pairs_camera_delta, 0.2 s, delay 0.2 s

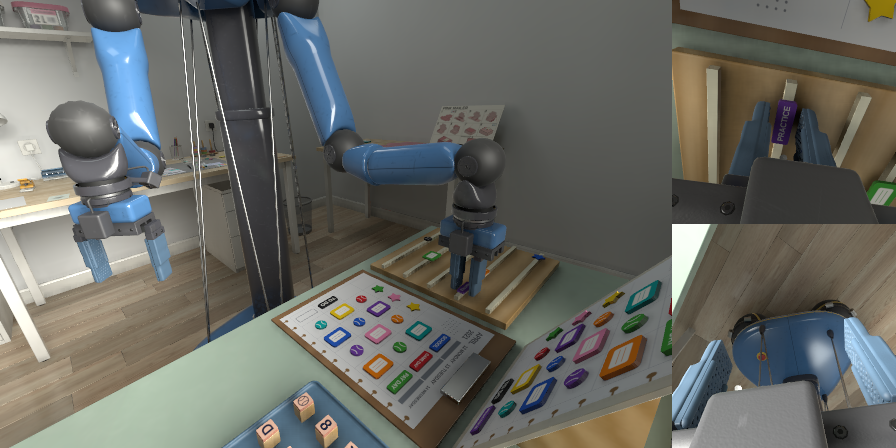R -332 77 518, 5 93 37, -100 3 6, 94. L 238 110 582, 6 93 37, -67 -24 70, 24. Base. Camera 362, -5 -93 -37

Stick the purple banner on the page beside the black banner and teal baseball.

R: position x=+0 y=+0 z=+0 | L: position x=+0 y=+1 z=+0 grip=-24 | base forward=+0 left=+0 turn_left=+0.0
